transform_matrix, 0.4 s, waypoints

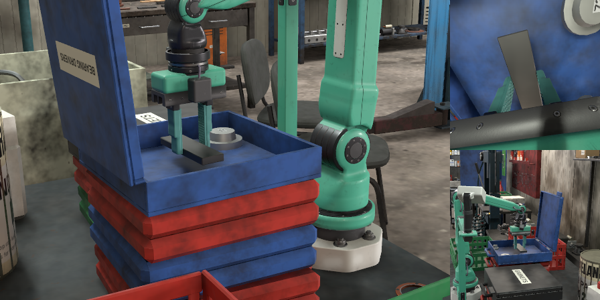R 308 13 273, 0 0 -100, -100 -8 0, 40. Camera 752 1006 601, -43 -85 -30, -89 46 -2
matrix: 0.082 -0.997 0.002 0.308 -0.997 -0.082 0.000 0.013 0.000 -0.002 -1.000 0.273; gripper: 0.040

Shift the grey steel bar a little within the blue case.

matrix: 0.060 -0.998 0.000 0.268 -0.998 -0.060 0.000 0.009 0.000 0.000 -1.000 0.252; gripper: 0.000
